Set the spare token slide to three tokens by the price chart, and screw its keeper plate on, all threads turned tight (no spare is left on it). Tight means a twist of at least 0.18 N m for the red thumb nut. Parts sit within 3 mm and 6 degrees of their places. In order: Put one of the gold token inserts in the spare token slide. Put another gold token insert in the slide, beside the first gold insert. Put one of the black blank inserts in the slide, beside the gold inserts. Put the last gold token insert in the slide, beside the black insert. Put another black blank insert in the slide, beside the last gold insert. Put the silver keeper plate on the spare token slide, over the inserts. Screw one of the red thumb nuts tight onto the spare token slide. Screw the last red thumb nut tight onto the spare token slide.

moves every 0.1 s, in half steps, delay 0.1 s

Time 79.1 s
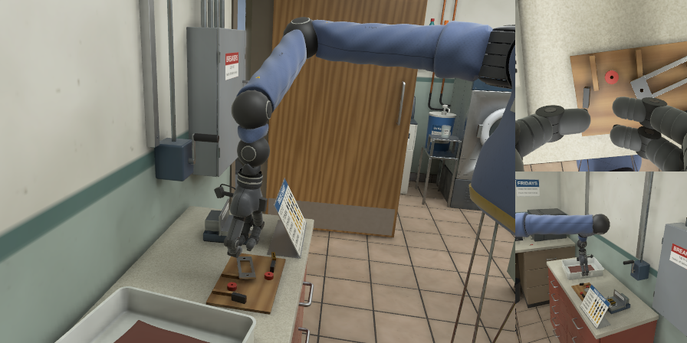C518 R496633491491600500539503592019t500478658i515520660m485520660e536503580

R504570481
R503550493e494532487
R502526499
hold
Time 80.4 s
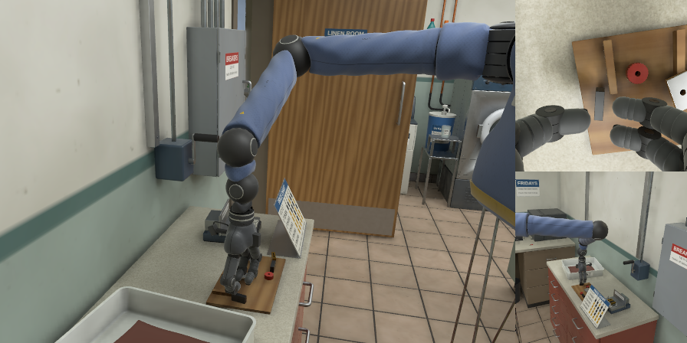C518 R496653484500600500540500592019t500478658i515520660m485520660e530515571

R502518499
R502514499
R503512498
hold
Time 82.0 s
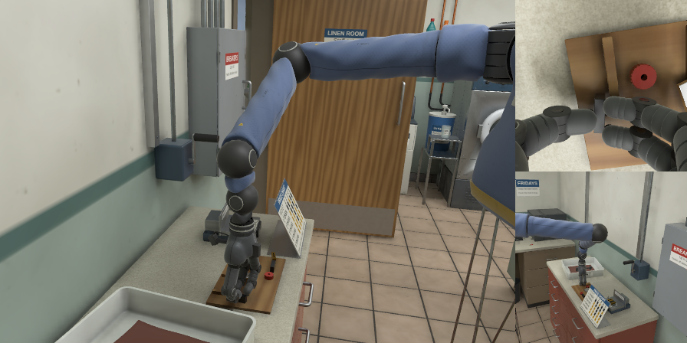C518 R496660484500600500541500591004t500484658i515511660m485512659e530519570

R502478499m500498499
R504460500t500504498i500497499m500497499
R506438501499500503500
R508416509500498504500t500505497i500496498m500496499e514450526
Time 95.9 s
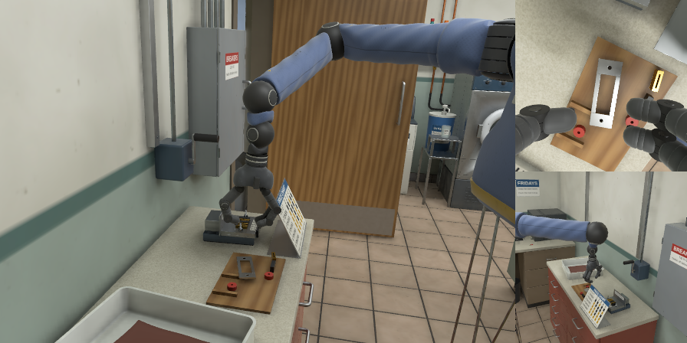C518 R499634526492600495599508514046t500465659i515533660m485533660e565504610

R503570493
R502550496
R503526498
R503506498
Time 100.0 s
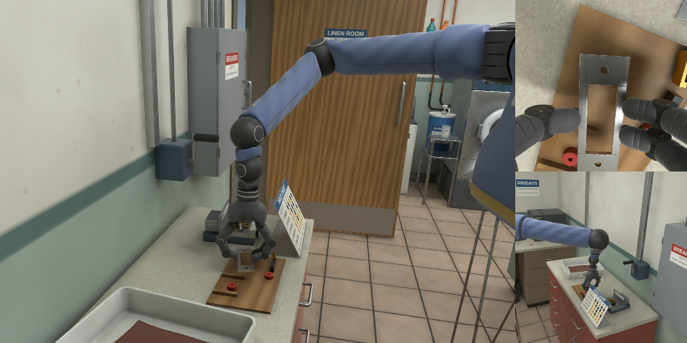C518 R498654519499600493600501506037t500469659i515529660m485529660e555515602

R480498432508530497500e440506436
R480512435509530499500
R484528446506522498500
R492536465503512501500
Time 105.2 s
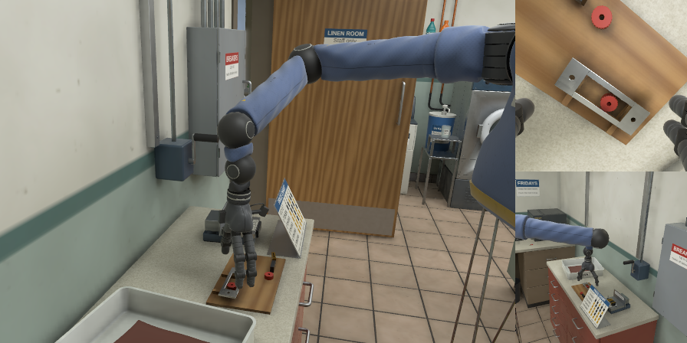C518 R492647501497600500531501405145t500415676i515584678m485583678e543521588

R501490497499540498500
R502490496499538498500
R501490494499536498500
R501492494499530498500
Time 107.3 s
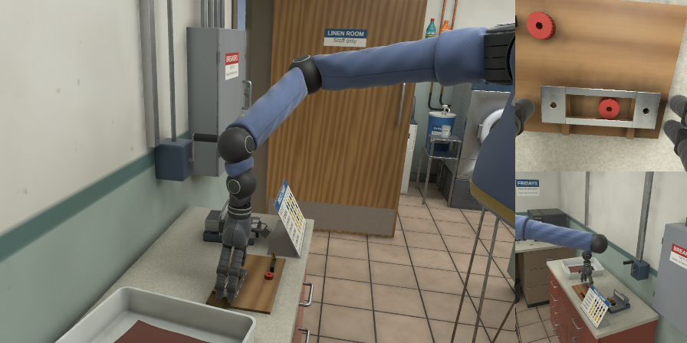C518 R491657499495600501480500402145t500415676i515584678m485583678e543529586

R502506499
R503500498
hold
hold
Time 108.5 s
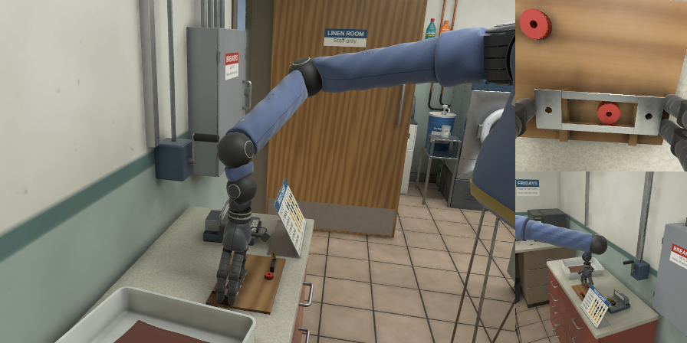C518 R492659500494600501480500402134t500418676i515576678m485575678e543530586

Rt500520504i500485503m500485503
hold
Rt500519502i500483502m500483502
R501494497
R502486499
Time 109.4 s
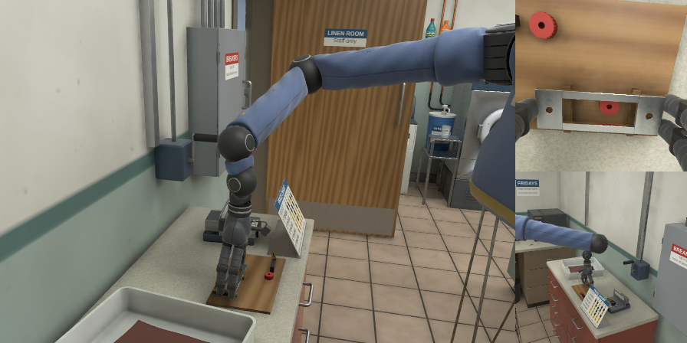C518 R491653500494600501480500402130t500421677i515574679m485574679e543528587

R505394535501498513500e539446553
R510400560502498522500e564450573
R511418588506498527500e585458588
R512438604506498527500
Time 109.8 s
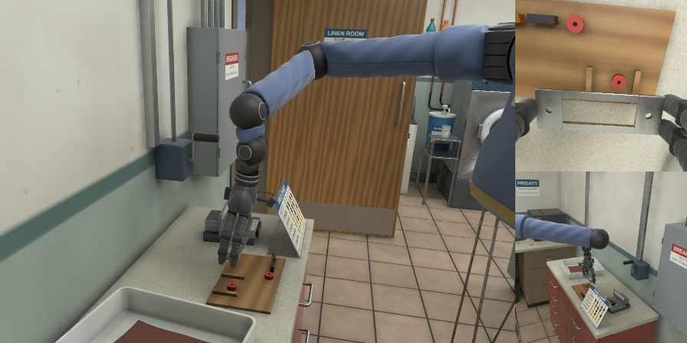C518 R492634507484599501481498402130t500421677i515574679m485574679e552517598

R511460614508498521500
R508474621509498511500
R506484622508500502500e588486560
R506492622506500491500e575486547
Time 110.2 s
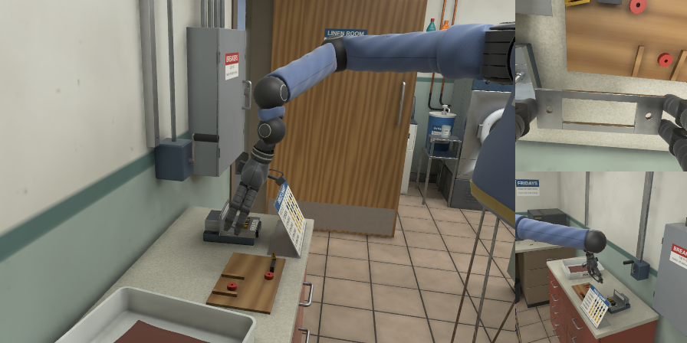C518 R493625528470595505483500401130t500421677i515574679m485574679e572512615

R505498623502498480500e563490536
R505506623498498471500e545496526
R505520620493498467500e526496514
R504534611491500468500
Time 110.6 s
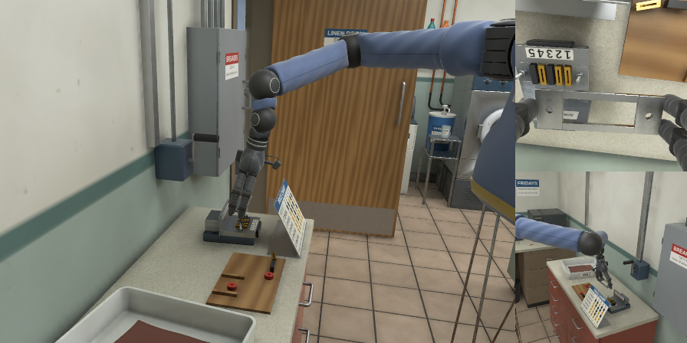C518 R494624555479598507484503401130t500421677i515574679m485574679e585509623

R499548588492500477500
R503568560496500486500
R505566530
R504550510
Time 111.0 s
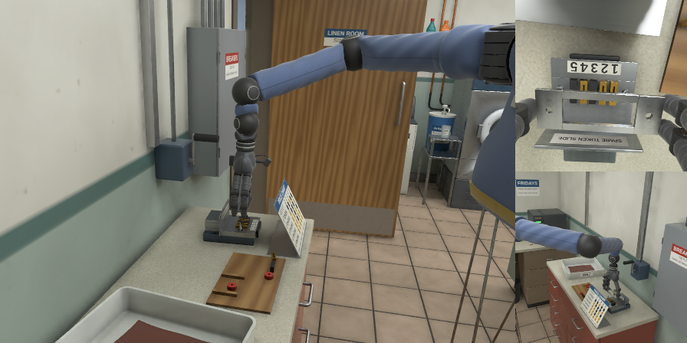C518 R495636578500600499486499401130t500421677i515574679m485574679e586512624

R503526498
hold
hold
R502496499
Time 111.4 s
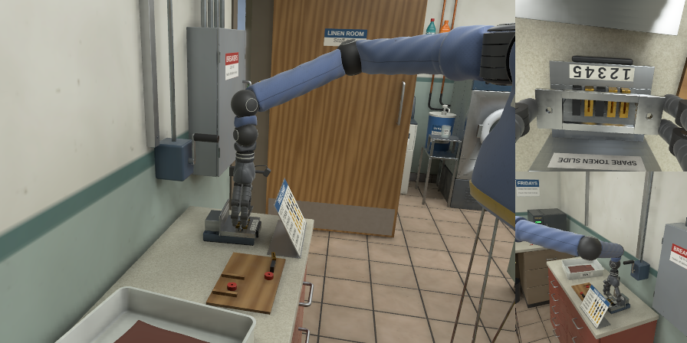C518 R496643579500600500485500401130t500421677i515574679m485574679e586515623

hold
hold
R502498496503498501500
R501498494505496504500
R501500494
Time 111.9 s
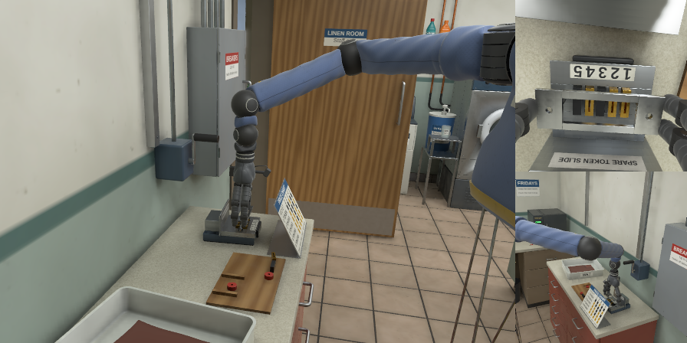C518 R496643579500600501486501401130t500421677i515574679m485574679e585515623

R502502496
R503502498
R503500498
R502500499
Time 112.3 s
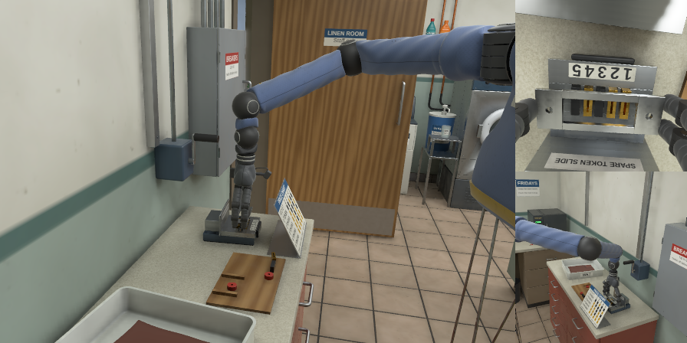C518 R496645579498600502487502401130t500421677i515574679m485574679e585516623

R502502499498500501500
R503502498497500499500e496498498
R503502498496500500500
hold
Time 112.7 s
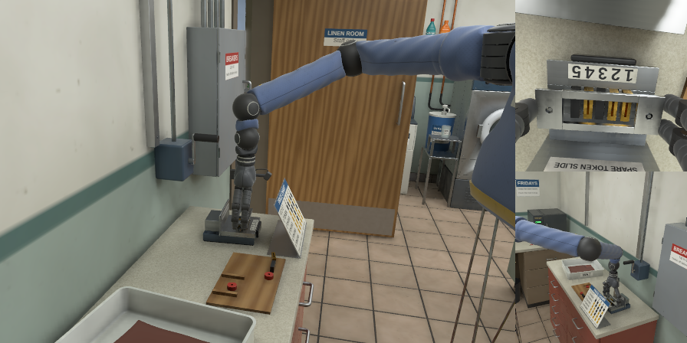C518 R496646579499600501487501401130t500421677i515574679m485574679e585516623

hold
hold
hold
R502498499
R502502499
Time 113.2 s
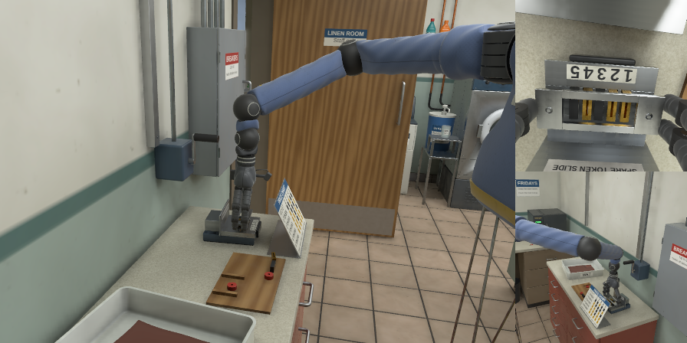C518 R496646579498600500487499401130t500421677i515574679m485574679e586516623

R502506499
R501508497
R502506496
R502504496
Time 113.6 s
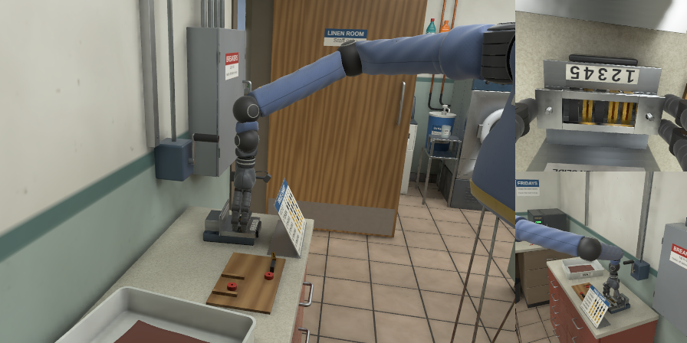C518 R495648579498600500487499401130t500421677i515574679m485574679e585516623

R503502498
R503500498
hold
hold
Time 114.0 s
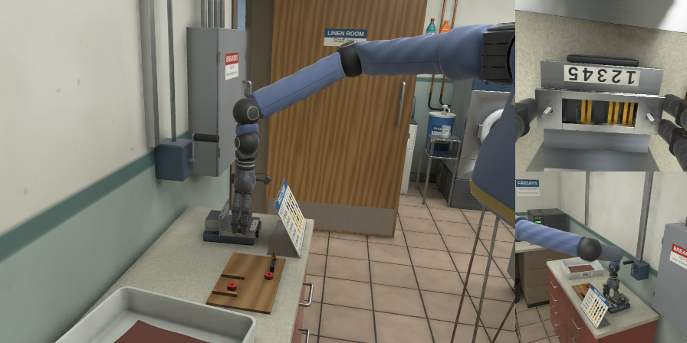C518 R496650579498600500487499401130t500421677i515574679m485574679e585517623

R502498499t500517503i500487502m500487502
Rt500508503i500494502m500494502
Rt500500503i500503502m500503502
Rt500489500i500508501m500508501
Rt500492500i500514499m500514499
Ri500512498m500512498
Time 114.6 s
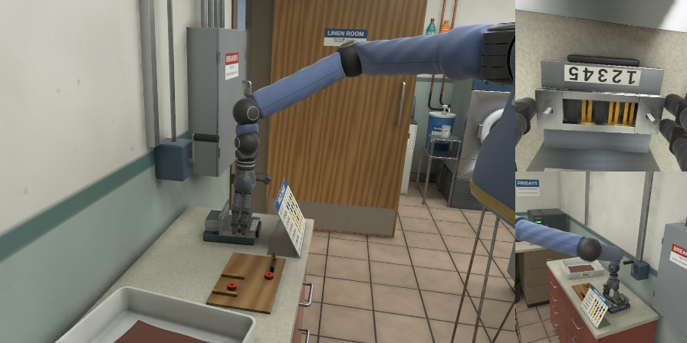C518 R496650579498600500487499401143t500415678i515580680m485580680e585517623

Rt500498500
Rt500497499m500503499
Rt500496499
R503490498t500509499i500492500m500492500
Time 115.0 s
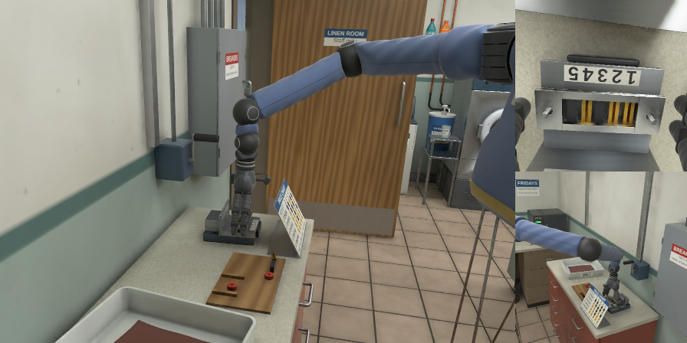C518 R495650579498600500487499401152t500411677i515590678m485590678e585517623

R503480498t500512500i500488500m500488500
R502466496i500489500m500489500
R502452496t500508499i500489499m500490499
R502446496t500506500i500489500m500489500
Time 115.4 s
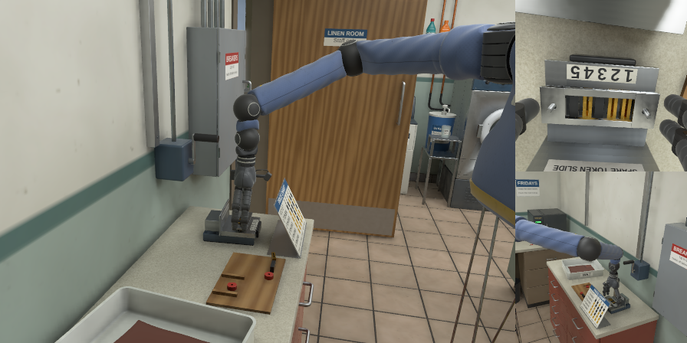C518 R496645579498600499487499401134t500421677i515577678m485578678e586516623

R502444496t500506500i500489500m500489500
R508440483503496501500t500506500i500488500m500488500
R512428464503492505500t500507500i500489500m500489500e505476504
R517434449505488508500t500507500i500489500m500489500
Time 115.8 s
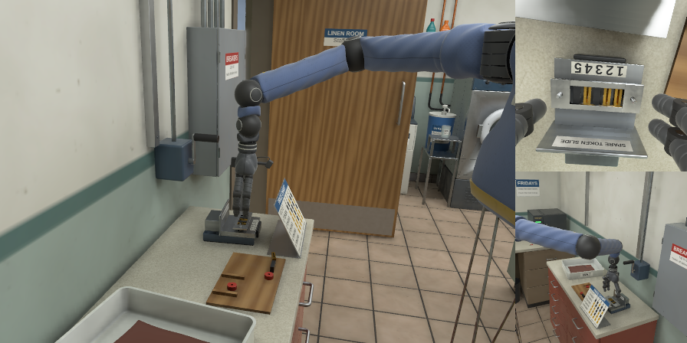C518 R496633577497600500489500401111t500429677i515563678m485563678e589513625

R519458445506488510500t500508500i500488500m500488500
R519478448506488510500t500508500i500488500m500488500
R517484449506488510500t500509500i500488500m500488500
R518486450506488510500t500509500i500488500m500488500
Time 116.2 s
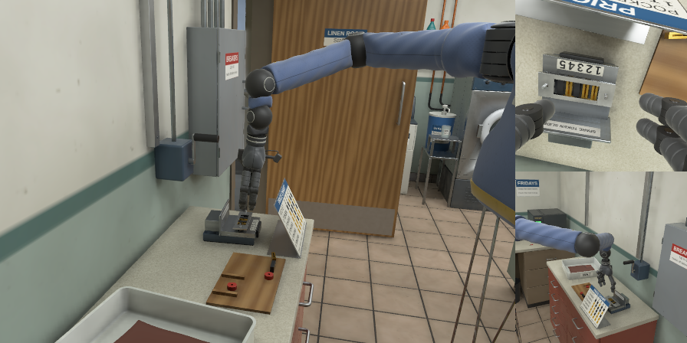C518 R499625566489599504498504400088t500439677i515549678m485550678e590509626

R518488450505486511500t500509500i500488500m500488500
R519490448505486511500t500509500i500488500m500488500
R519492448506486510500t500511500i500488500m500488500e492496498
R519494448505486508500t500512500i500488500m500488500
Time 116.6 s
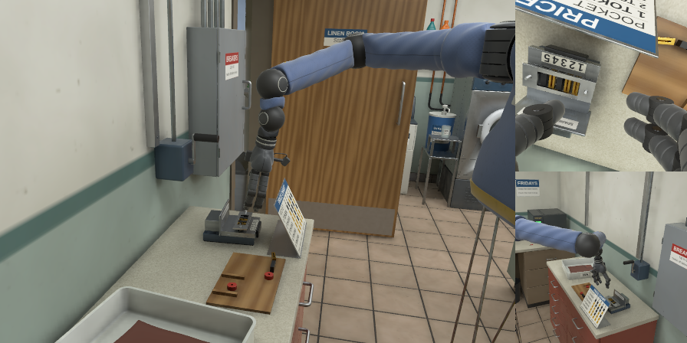C518 R503624556481598507507509401062t500450677i515535678m485535678e590510626

R518496446504484507500t500512500i500494500m500495500
R519498448502484503500t500513500i500495500m500495500
R518500446503484501500t500513500m500497500
R518500446502484499500t500504499i500496499m500496499
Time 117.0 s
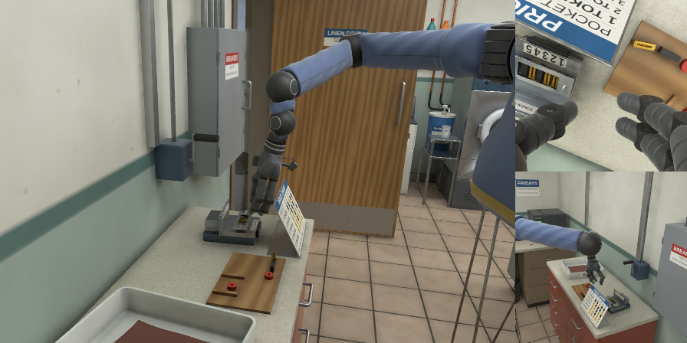C518 R506623545476597508518512402038t500465677i515526678m485527678e586509624

R516500447502484499500t500515495i500487496m500486496
R517502449501486497500t500505499i500497499m500497499
R517506449500486493500t500514496i500492497m500492497
R517508449498486489500t500497502i500507502m500507502e467500478
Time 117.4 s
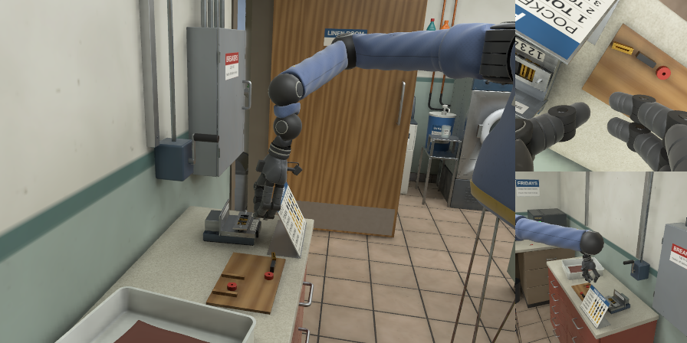C518 R509624535477597506529513405019t500477675i515518676m485518676e580511620

R514508448498484489500
R514512451498486489500
R516520454499488487500
R514524458499490487500
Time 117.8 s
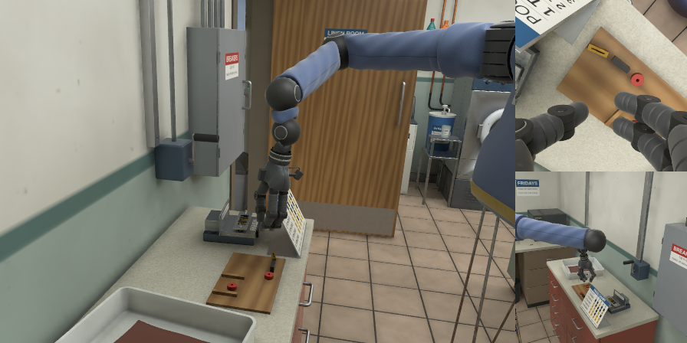C518 R512627524484599503539509408027t500474676i515524678m485524678e571511615

R512526459499490487500
R511528462499490487500
R508532469499492487500
R508534476499494491500e478516481
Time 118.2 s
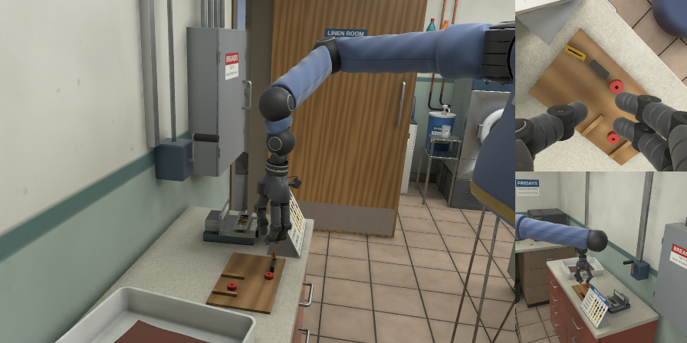C518 R514633517492600501546505411027t500474676i515524678m485524678e563514609

R505536482498496494500e486518485
R505536485498498494500e488518489
R505536490
R503532493501498497500
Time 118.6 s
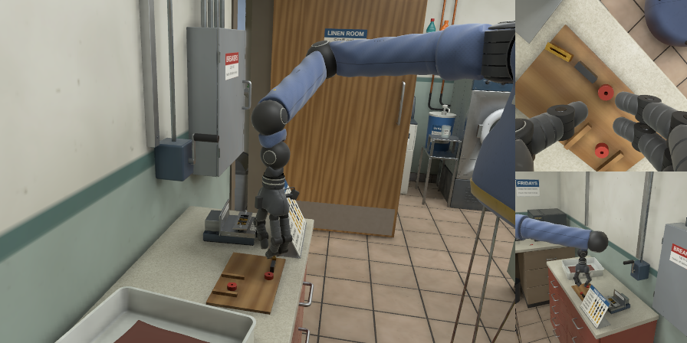C518 R515642513499600500549500413027t500474676i515524678m485524678e558518604

R501522494
R502520496500500500500
R503520498
R503514498
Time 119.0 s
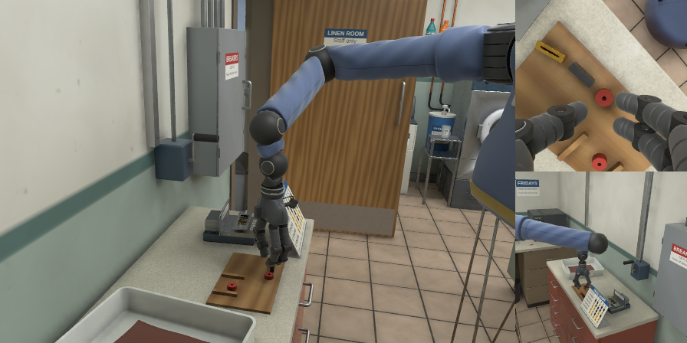C518 R515647513500600500549500413027t500474676i515524678m485524678e557521603

hold
R502498496
hold
hold
R501508497
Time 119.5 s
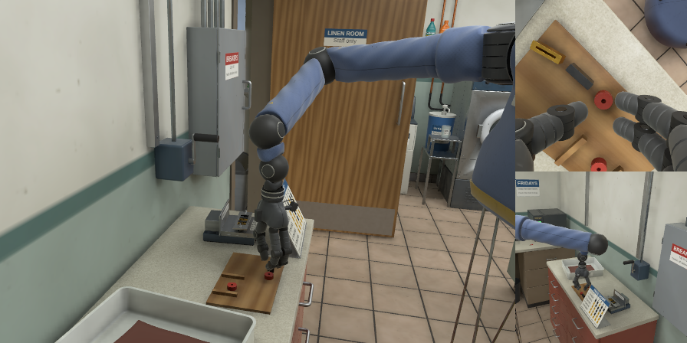C518 R515650512500600500549500413027t500474676i515524678m485524678e557522602

R501520497
R501528497
R501528497498500501500
R502524499
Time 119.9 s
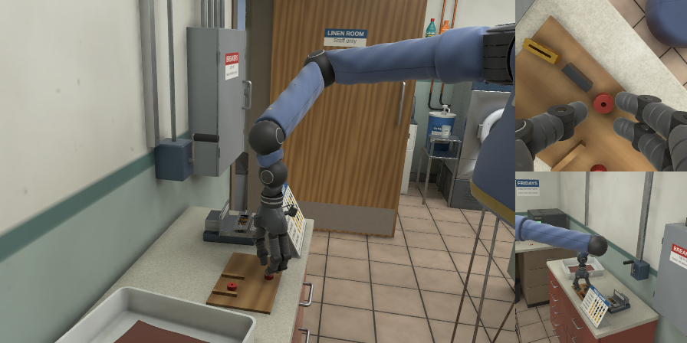C518 R515654512500600500549500413027t500474676i515524678m485524678e556525602

R502518499
R503514498
R503510498
R501504497
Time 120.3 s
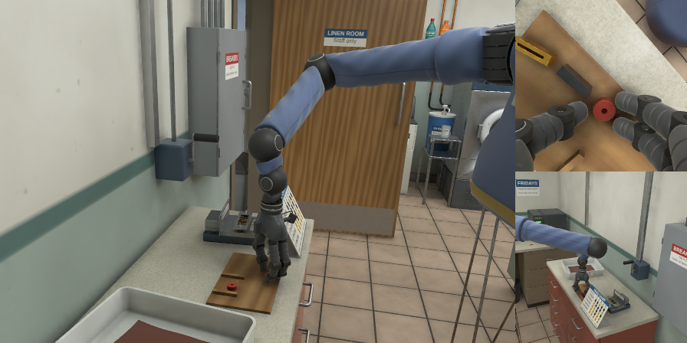C518 R515659512500600499549499413027t500474676i515524678m485524678e557528601

R501500497
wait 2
Rt500504500i500496500m500495500
hold
Ri500495500
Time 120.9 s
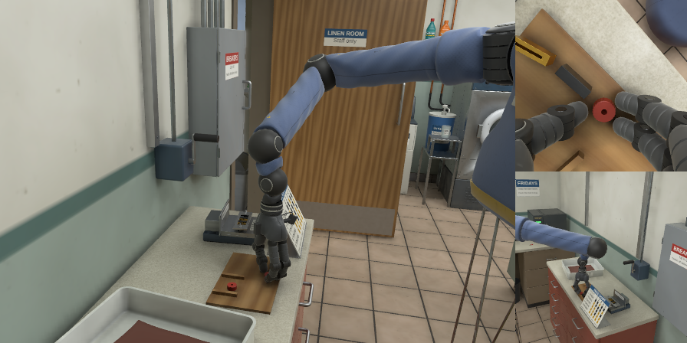C518 R515659512500600500549500413027t500474676i515524678m485524678e557528601

Rt500504500i500496500m500495500
Rt500504500i500496500m500495500
Rt500504500i500496500m500495500
Rt500499500i500495500m500495500
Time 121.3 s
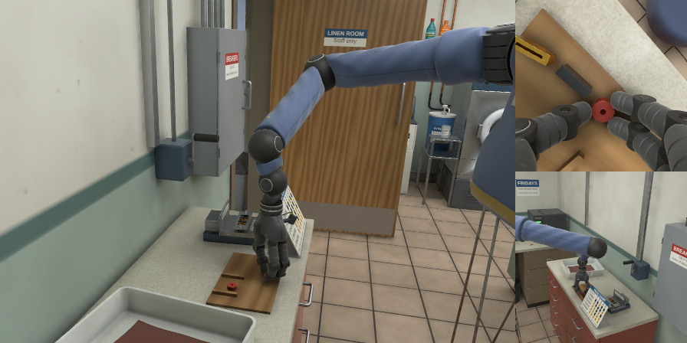C518 R515659512500600500549500413017t500479676i515519678m485518678e557528601

Rt500502499i500499499m500498499
Rt500507497i500496498m500496498
Rt500512496i500494497m500494497
R502496499t500512496i500493497m500493497
R503492498
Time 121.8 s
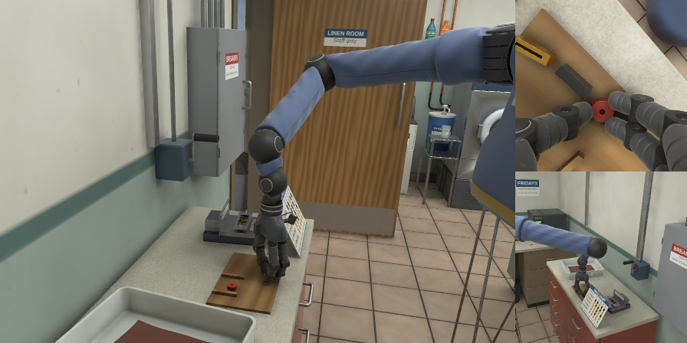C518 R515659512500600500549500413014t500480676i515517677m485515678e557528601

R503478498i500492497e502488503
R502460499e500474504
R501438502501504502500
R502418503500510504500
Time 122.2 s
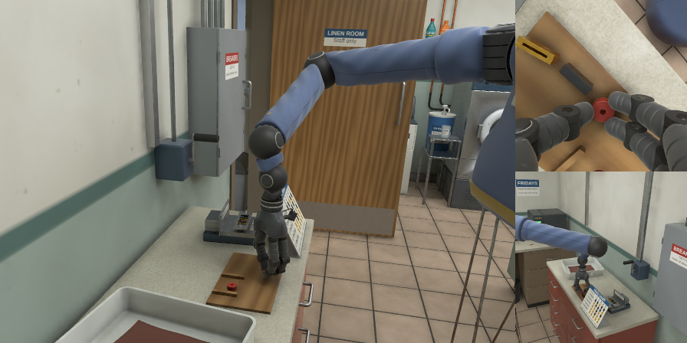C518 R515655512500600500549500413013t500481676i515517677m485515677e557525602

R499404513500516512500
R491398527501524521500
R486406549502530525500e560456549
R479422568503534527500
